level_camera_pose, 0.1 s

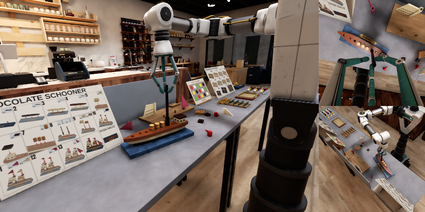R 23 145 693, 5 100 2, 84 -5 53, 19, tips 0 -16 200, 14 8 199, -13 7 199. Base. Camera 386, -1 30 95, 100 3 0
R506536423505600502584495553019t500500500i500500500m500500500 B500500500

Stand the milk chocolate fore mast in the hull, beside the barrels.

R505531423505600502584495553018
